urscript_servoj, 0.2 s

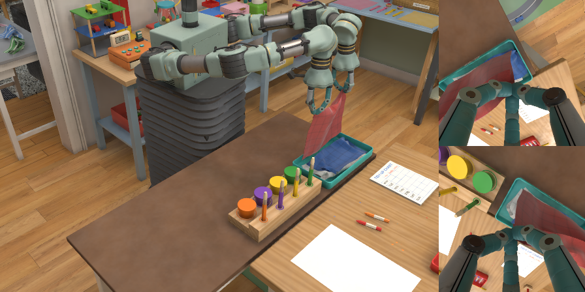R joints 106 1 -89 52 -132 129 101, 596 -29 261, 8 -11 -99, 12 99 -10, 0, tips 0 -5 147, 8 2 147, -7 2 147. L joints 105 28 -91 73 -127 121 87, 596 195 246, 10 6 -99, 10 99 7, 0, tips 0 6 145, 6 -3 143, -9 -4 143. Torso joints 262. Base. Camera 1139 -1188 1009, -52 62 -59, 77 63 -1
servoj([1.8460, 0.0172, -1.5571, 0.9151, -2.3109, 2.2584, 1.7639]) # right
rq_move(255) # right
set_thumb([0.000, -0.005, 0.147]) # right
set_index([0.008, 0.002, 0.147]) # right
set_middle([-0.007, 0.002, 0.147]) # right
servoj([1.8354, 0.4940, -1.5878, 1.2764, -2.2144, 2.1204, 1.5161]) # left
rq_move(255) # left
set_thumb([0.000, 0.006, 0.145]) # left
set_index([0.006, -0.003, 0.143]) # left
set_middle([-0.009, -0.004, 0.143]) # left
set_torso([0.262])
set_base([0.000, 0.000, 0.0000])

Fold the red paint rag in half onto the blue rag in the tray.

servoj([1.8458, 0.0178, -1.5569, 0.9164, -2.3114, 2.2577, 1.7645]) # right
rq_move(204) # right
set_thumb([0.000, 0.017, 0.132]) # right
set_index([-0.022, -0.013, 0.124]) # right
set_middle([0.022, -0.013, 0.124]) # right
servoj([1.8333, 0.4943, -1.5868, 1.2776, -2.2146, 2.1191, 1.5176]) # left
rq_move(254) # left
set_thumb([0.000, -0.006, 0.137]) # left
set_index([-0.010, 0.006, 0.132]) # left
set_middle([0.006, 0.004, 0.134]) # left
